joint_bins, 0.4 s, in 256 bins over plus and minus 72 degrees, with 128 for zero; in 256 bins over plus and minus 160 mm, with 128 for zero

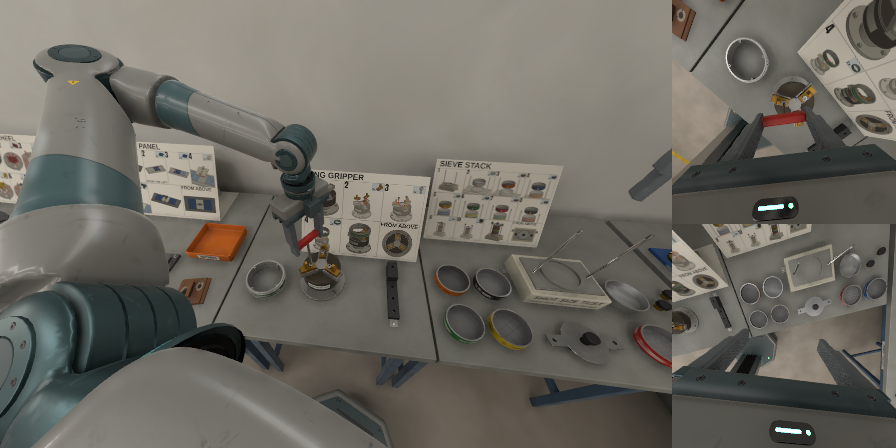R joints 129 45 -108 94 -62 98 -133, 583 -295 474, 0 0 -100, 0 -100 0, 128. L joints 119 60 -122 138 94 -75 152, 415 291 224, 0 0 -100, 98 -21 0, 74. Torso joints 775. Base. Camera 125 40 681, 60 34 -72, 49 -87 0

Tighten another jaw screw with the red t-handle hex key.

128 128 128 128 128 128 128 255 125 128 130 128 126 127 71 127 129 128 128 128
